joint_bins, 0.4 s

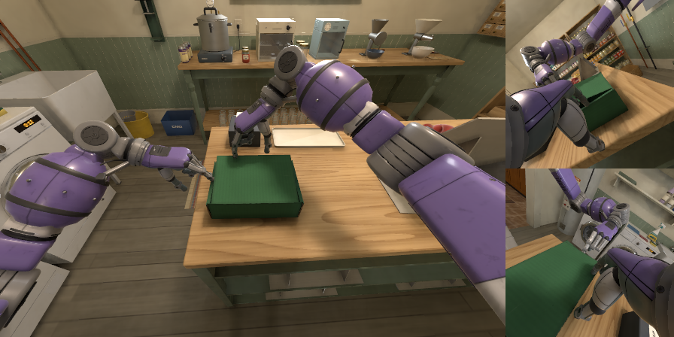R joints 102 16 -60 65 100 -91 -56, 538 4 992, -9 -2 -100, -25 97 0, 51, tips 16 2 125, 15 93 125, 6 44 74, -10 40 66. L joints 56 44 -17 100 104 -82 -59, 462 152 944, 3 -40 -92, -5 92 -40, 51, tips 15 -1 125, 15 -92 126, 7 -44 74, -10 -40 66. Torso joints 416. Base. Head 0 46. Camera 171 0 1299, 70 0 -72, 0 -100 0

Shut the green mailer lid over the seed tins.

124 139 119 152 121 145 160 132 127 128 128 129 127 128 128 128 128 128 128 128 128 128 128 127 128 128 127 95 128 128 128 128 128 128 128 128 128 128 128 128 128 128 128 128 128 128
